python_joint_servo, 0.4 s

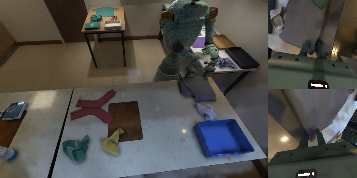R joints 77 3 -122 84 82 -111 62, 457 -97 63, 45 -49 -75, 82 -13 56, 27. L joints 17 18 -27 95 57 -69 -66, 495 97 64, 43 -50 -75, -81 15 -57, 26. Torso joints 370. Base. Camera 1134 -833 981, -59 15 -79, 26 97 -1
right.servo_j([1.337, 0.050, -2.128, 1.469, 1.430, -1.931, 1.082])
right.gripper.move(0.027)
left.servo_j([0.304, 0.308, -0.465, 1.652, 1.003, -1.213, -1.146])
left.gripper.move(0.026)
torso.move(0.370)
base.move(0.000, 0.000, 0.000)

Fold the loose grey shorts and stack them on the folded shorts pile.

right.servo_j([1.372, 0.021, -2.116, 1.530, 1.519, -2.015, 1.165])
left.servo_j([0.271, 0.370, -0.443, 1.766, 1.048, -1.272, -1.088])
